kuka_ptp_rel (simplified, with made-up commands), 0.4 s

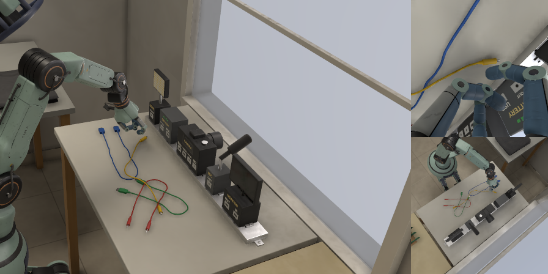R joints -35 10 101 -25 39 40, 486 269 49, 37 7 -93, 91 16 38, 27, tips 0 27 104, 16 9 133, -16 10 132. Torso joints 64. Base. Camera 25 -1316 1071, 37 77 -53, 92 -38 10

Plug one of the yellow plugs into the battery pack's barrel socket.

PTP_REL {A1 1.67, A2 0.35, A3 0.31, A4 3.97, A5 -2.45, A6 -9.89}
GRIP(27.1)
